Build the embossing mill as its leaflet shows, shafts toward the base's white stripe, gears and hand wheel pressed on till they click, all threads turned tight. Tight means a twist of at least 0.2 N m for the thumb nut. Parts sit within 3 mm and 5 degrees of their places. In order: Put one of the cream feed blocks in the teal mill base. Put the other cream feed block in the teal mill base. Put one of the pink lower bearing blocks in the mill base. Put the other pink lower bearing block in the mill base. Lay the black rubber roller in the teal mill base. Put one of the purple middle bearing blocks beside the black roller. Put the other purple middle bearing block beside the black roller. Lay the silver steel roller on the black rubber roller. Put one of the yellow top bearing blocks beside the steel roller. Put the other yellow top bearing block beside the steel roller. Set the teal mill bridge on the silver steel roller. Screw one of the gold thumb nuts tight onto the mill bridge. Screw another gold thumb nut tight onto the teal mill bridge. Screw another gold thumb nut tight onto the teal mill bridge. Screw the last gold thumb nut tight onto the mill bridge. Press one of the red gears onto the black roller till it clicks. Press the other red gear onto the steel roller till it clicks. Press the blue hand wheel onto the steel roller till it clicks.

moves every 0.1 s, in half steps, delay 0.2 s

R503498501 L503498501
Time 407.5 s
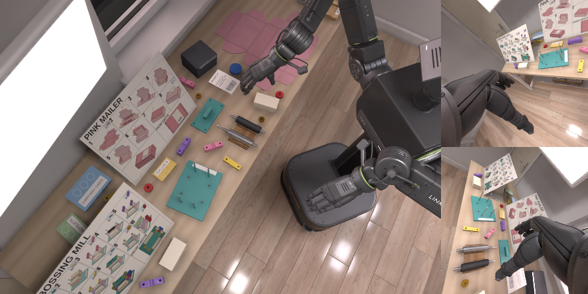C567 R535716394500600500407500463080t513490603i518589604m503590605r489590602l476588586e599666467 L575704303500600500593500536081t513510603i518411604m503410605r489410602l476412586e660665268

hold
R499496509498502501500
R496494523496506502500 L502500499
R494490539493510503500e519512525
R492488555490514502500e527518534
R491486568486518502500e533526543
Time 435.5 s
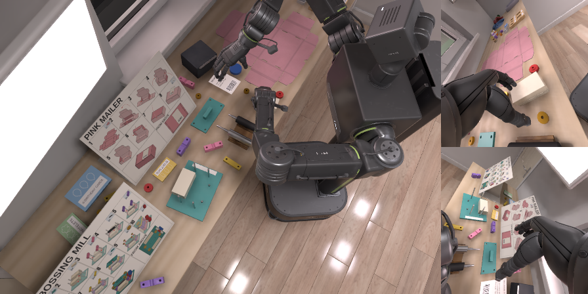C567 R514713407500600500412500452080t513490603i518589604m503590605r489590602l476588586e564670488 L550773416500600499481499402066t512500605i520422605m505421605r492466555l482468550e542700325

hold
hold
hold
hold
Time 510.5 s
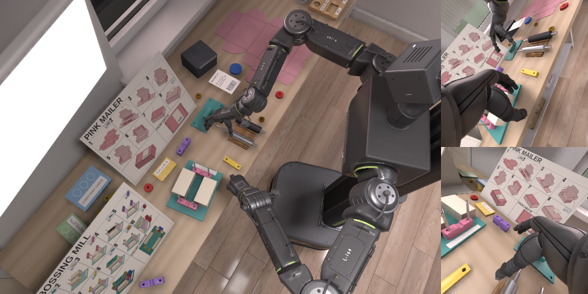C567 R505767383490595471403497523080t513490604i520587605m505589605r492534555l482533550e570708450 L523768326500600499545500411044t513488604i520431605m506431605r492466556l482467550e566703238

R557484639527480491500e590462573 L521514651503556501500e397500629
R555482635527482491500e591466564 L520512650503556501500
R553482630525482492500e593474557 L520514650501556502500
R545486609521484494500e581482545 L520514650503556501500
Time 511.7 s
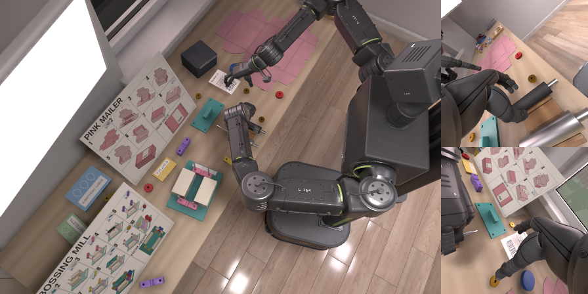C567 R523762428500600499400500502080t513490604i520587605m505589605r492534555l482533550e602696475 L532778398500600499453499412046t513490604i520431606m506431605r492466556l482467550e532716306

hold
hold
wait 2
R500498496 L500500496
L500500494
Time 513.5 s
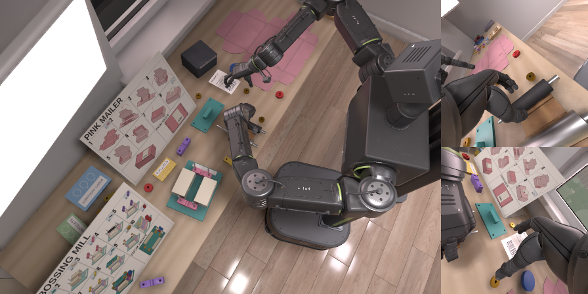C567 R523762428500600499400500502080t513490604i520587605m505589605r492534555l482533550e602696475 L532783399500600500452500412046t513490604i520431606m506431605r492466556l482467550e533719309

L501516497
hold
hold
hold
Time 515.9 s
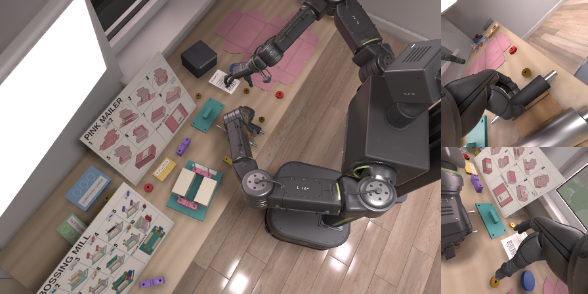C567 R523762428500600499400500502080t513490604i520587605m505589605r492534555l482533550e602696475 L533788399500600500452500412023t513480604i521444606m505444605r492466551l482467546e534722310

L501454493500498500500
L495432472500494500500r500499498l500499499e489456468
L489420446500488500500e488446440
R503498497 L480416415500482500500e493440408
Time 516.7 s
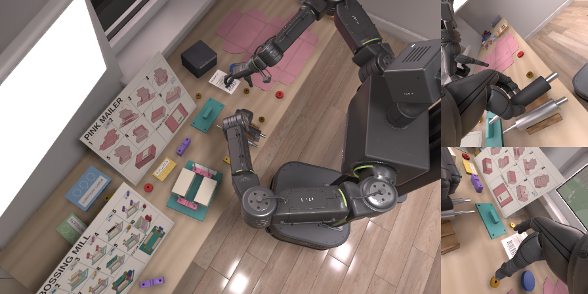C567 R523762428500600499400500502080t513490604i520587605m505589605r492534555l482533550e602696475 L529769384499600500463500407023t513480604i521445606m505444605r492466548l482466544e532710294

L472420380499474498500e543462383
L473422381499474498500e549464393
L474428390499476498500
L480440409499480498500
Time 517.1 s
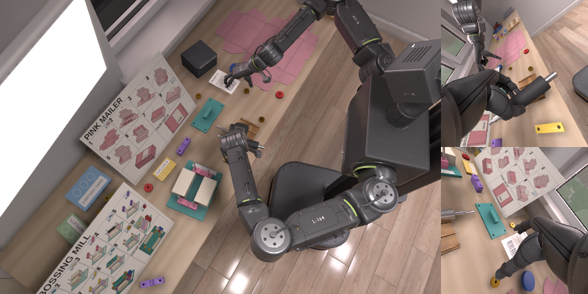C567 R523762428500600499400500502080t513490604i520587605m505589605r492534555l482533550e602696475 L523755363500600501478500402023t513480604i519445606m504445605r491465547l482465543e537702272

L485454433499486498500
L492472460497492499500
hold
L500494496
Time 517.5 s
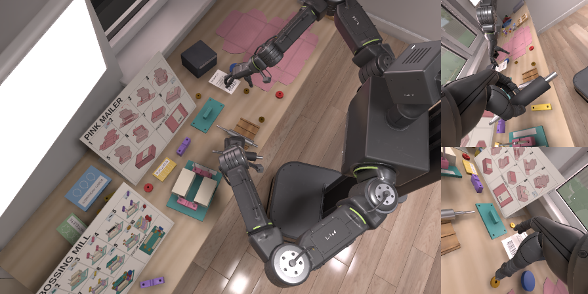C567 R523762428500600499400500502080t513490604i520587605m505589605r492534555l482533550e602697475 L519745347500600501490501401023t513480604i519445605m504445605r491465547l482465543e546698258

Lt502473490r500499500
hold
hold
hold
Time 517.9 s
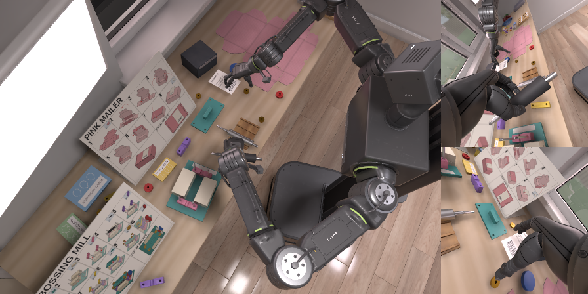C567 R523762428500600499400500502080t513490604i520587605m505589605r492534555l482533550e602697475 L519744346500600500490500400023t513480604i519445606m504444605r491464547l482465543e547697256

hold
L503498501
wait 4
Lt501473490 B503505497
B508513492
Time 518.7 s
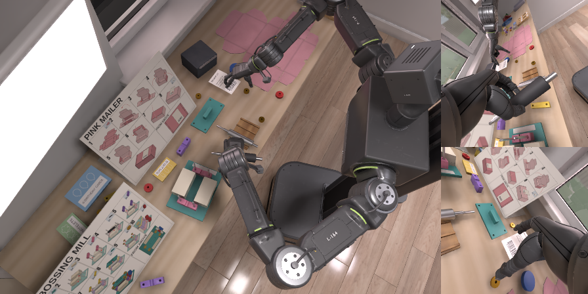C567 R523762428500600499400500502080t513490604i520587605m505589605r492534555l482533550e602697475 L519744346500600500490500400023t512480604i519445606m504444605r491464547l482465543e546697257

B514522486
B519530482
B525537477
B529544473
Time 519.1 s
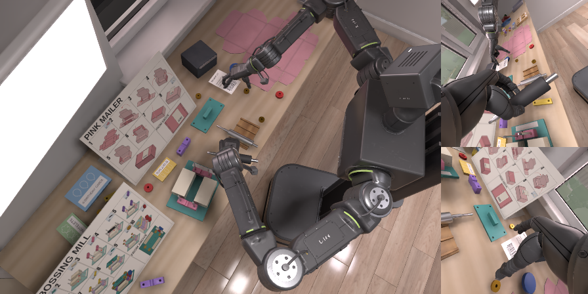C567 R520762426500600499400500505080t513490604i520587605m505589605r492534555l482533550e600696471 L514744345500600499487499401023t511480604i519445605m504444605r491464547l482465543e540697255

B532549469
B535553467
B537555465
B538556464
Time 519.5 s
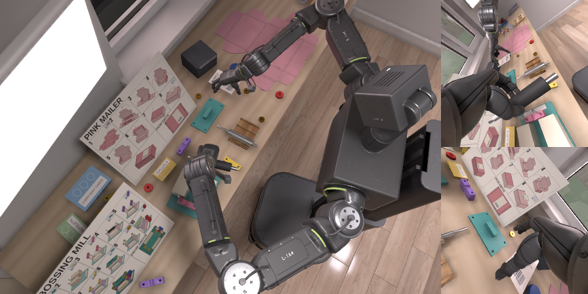C567 R509762419500600499401500514080t513490604i520587605m505589605r492534555l482533550e594697459 L496744339500600500479500402023t511480604i519445605m504444605r491464547l482465543e517697248

B538556465
B536554466
B533550468
B530545472
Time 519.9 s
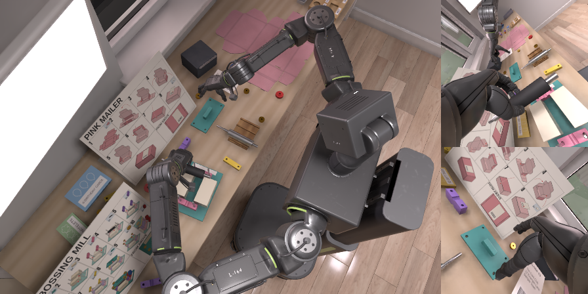C567 R495762413500600499403500524080t513490604i520587605m505589605r492534555l482533550e584697443 L474745334500600500469500405023t511480604i519445605m504444605r491464547l482465543e485697241

B526540476
B521533480
B516524484
B510515490
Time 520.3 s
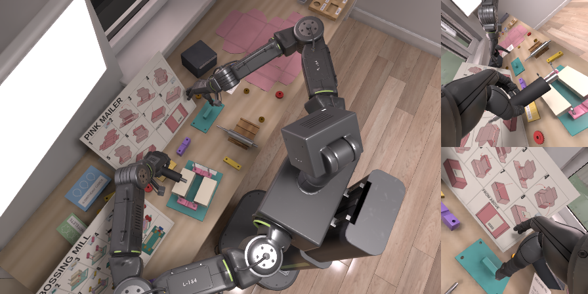C567 R485762409500600499405500532080t513490604i520587605m505589605r492534555l482533550e575696431 L457745332500600500461500408023t511480604i519445605m504444605r491464547l482465543e459697239

B504507496
hold
Lt504473490
hold
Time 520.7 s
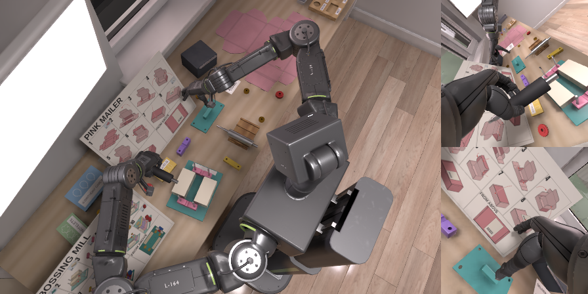C567 R481762408500600499406500534080t513490604i520587605m505589605r492534555l482533550e572697427 L452745332500600500459500409023t511480604i519445605m504444605r491464547l482465543e449697238

hold
R501500491500488500500t500506501i500498500m500498500
R505498485500476500500t500511501i500492500m500492500
R510498477500462500500t500514501i500489500m500488500
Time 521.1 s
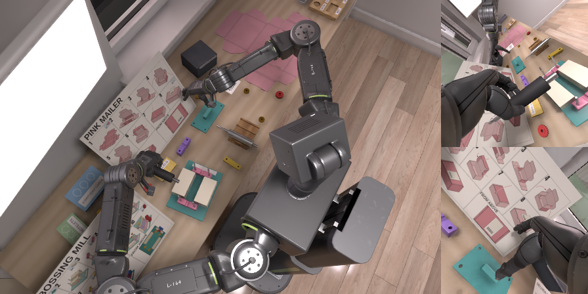C567 R482762408500600499406500534080t513491604i520587605m505589605r492534555l482533550e572697427 L452744332500600500459500409023t512480604i519445605m504444605r491464547l482465543e449697238

R511498469500452500500t500512500m500488500
R510498466500444500500t500511500i500491500m500488500
R510498466500442500500t500512500i500489500m500488500
R510498466501442502500t500508500i500489500m500488500e499488498
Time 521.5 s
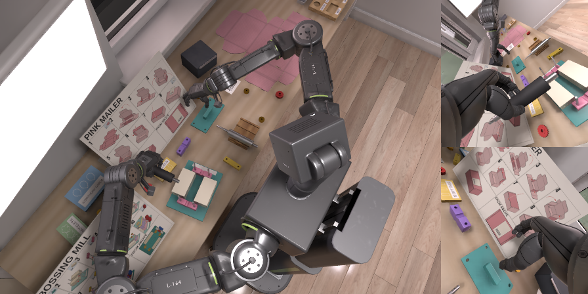C567 R483762404500600500401500511057t513506605i520575605m505576605r492534555l482533550e573696427 L452744332500600500459500409023t512480604i519445605m504444605r491464547l482465543e449697238

R512498465501442502500i500490500m500490500e497492499
R512498465502442506500t500503500m500495500e493498499
R511498463503442507500t500503500m500497500
R513498462505442511500t500501500i500498500
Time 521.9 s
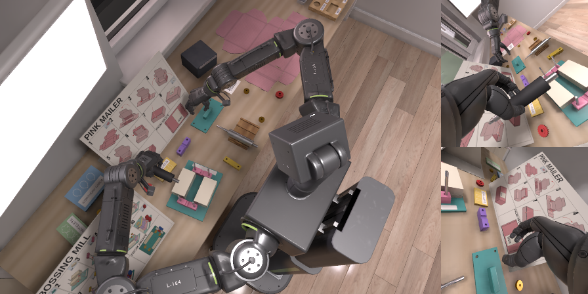C567 R484762398500600501403500475034t513515605i520562606m505562605r492534555l482533550e574695427 L452744332500600500459500409023t512480604i519445605m504444605r491464547l482465543e449697238

R513498462506442515500t500508499i499495499m500495499r500500499l500500499
R513498464509444516500t500502500i500500499m500499500r500500501l500499500
R513498464509444518500i500501500
R513500464508444519500r500500501
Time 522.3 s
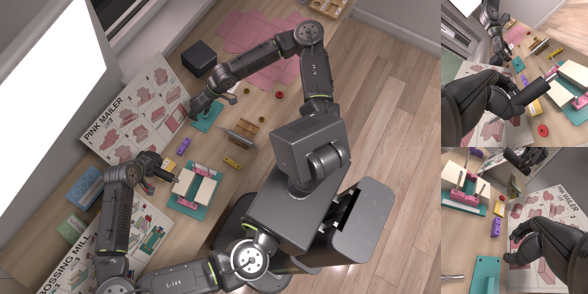C567 R486762391492600503418495442025t513520604i519557605m505558605r492534555l482533550e575697427 L452744332500600500459500409023t512480604i519445605m504444605r491464547l482465543e449697238

R513500464508444519500m500501500
R513500464508444519500l500501500
R513498464508444519500e489514500
R513498464508444519500
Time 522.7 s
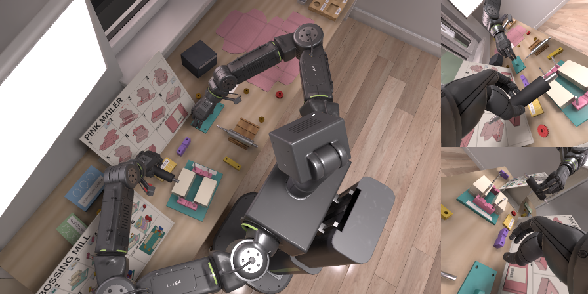C567 R488762385480598504443491418027t513519605i520559605m505559605r492533556l482532550e575701428 L452744332500600500459500409023t512480604i519445605m504444605r491464547l482465543e449697238

R514500466509444518500
R514500466509444518500
R512500467509444518500
R512500467508446519500
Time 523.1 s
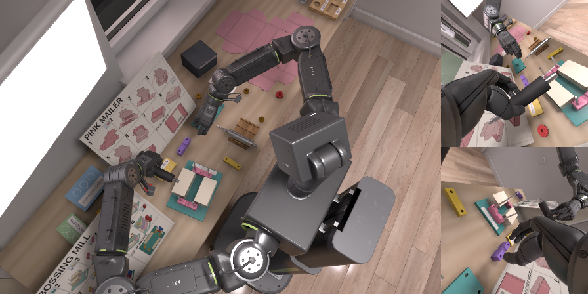C567 R489762379468595500476492403027t513519605i520559605m505560605r492533556l482533550e574703428 L452744332500600500459500409023t512480604i519445605m504444605r491464547l482465543e449697238

R512500467508446519500
R512500467508444519500e473506498 Lt502473490
R512498465509444518500
R512498467509444518500
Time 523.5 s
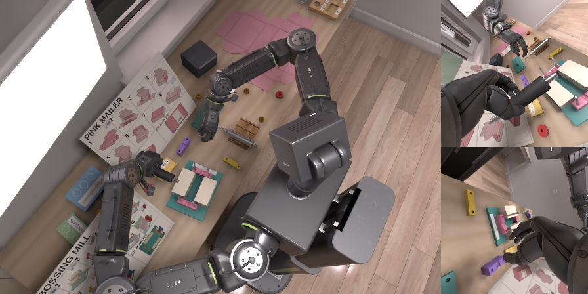C567 R491762373459591492510496401027t513519605i520559605m505560605r492533556l482533550e571706427 L452744332500600500459500409023t512480604i519445605m504444605r491464547l482465543e449697238

R512498467509444516500
R512500467507446517500
R511500468508446519500e463500494
R511500468508446519500
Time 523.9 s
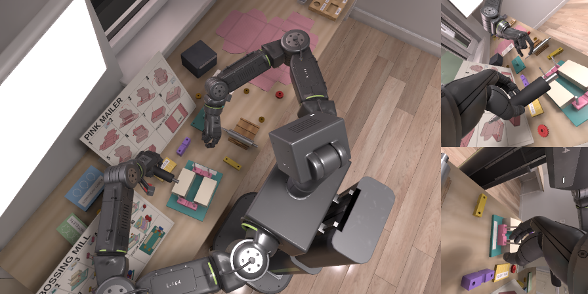C567 R493762367454587482543505410027t513519605i520559605m505560605r492533556l482533550e566707427 L452744332500600500459500409023t512480604i519445605m504444605r491464547l482465543e449697238

R509500470509448516500
R508498477506464510500
R504500490502482506500
R503500497501494502500
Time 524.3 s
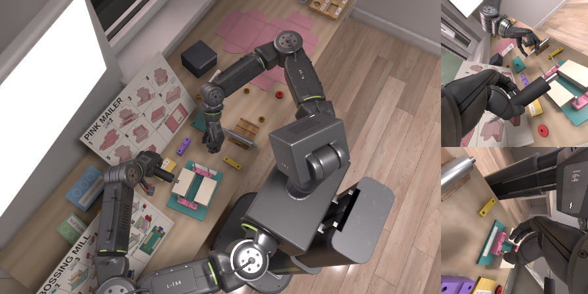C567 R494762361452583471569515429027t513519605i520559605m505560605r492533556l482533550e560707426 L452744332500600500459500409023t512480604i519445605m504444605r491464547l482465543e449698238

hold
R502498499
R503498497501498502500
R505498487503482507500
R508500477505464513500
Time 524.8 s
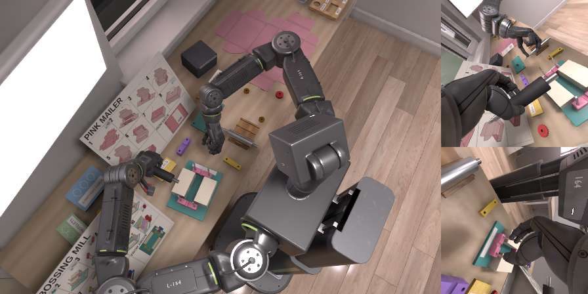C567 R494762360453582469572516433027t513519605i520559605m505560605r492533556l482533550e558707425 L452744332500600500459500409023t512480604i519445605m504444605r491464547l482465543e449698238

R509500470509452516500
R507502469509450516500e461496488
R500514468507460512500
R492526469503474507500 L504498498500502500500
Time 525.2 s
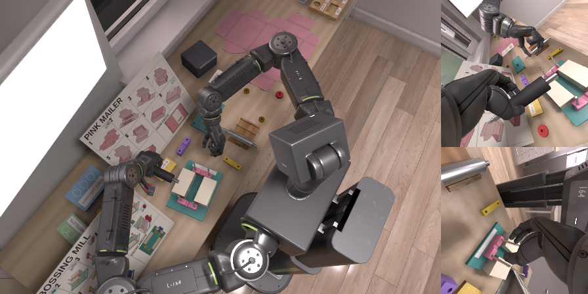C567 R495762357453580463581523447027t513519605i520559605m505560605r492533556l482533550e555708424 L452744332500600500459500409023t512480604i519445605m504444605r491464547l482465543e449698238

R491524478502488504500 L510500498503510501500
L518500497505522502500
L529502497508536503500
L537504496508546503500
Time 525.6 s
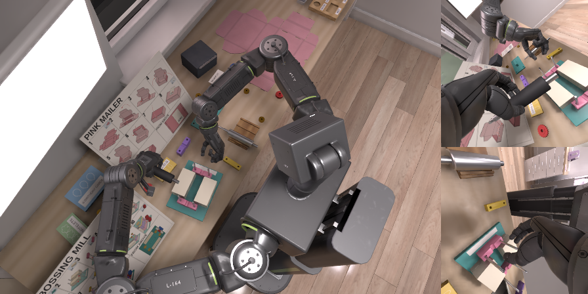C567 R494765352457579457589529464027t513519605i520559605m505560605r492533556l482533550e548709422 L452745332500600500457500410023t512480604i519445605m504444605r491464547l482465543e449697238

L541506494510552503500
L541508494510554503500
L541508494510556504500e494514517
L541508494510556504500e494510522
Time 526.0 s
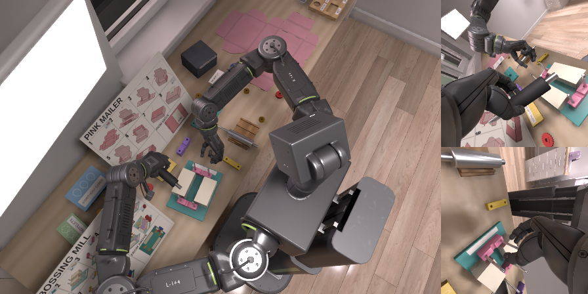C567 R494766351456579457589529464027t513519605i520559605m505560605r492533556l482533550e548709422 L458746331498600505436503423023t511480604i519445605m504444605r491464547l482465543e448700239

L541508494510556504500
L541508494510556504500
L541506494512556504500
L542508496512556502500
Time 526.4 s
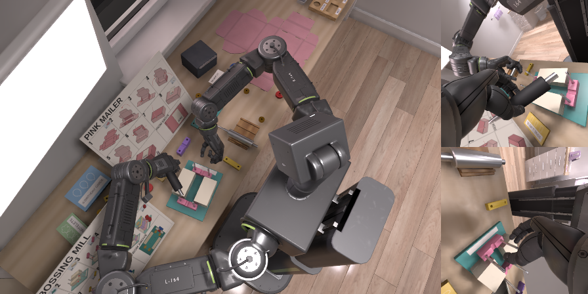C567 R494766352456579457589529464027t513519605i520559605m505560605r492533556l482533550e548709422 L465748331499599512413505450023t512480604i519445605m504444605r491464547l482465543e447703242

L541508494510554503500e493510531
L541508494510554504500e493498535
Re497496499 L541508494510554504500e495480535
L542506496510556504500e495470541
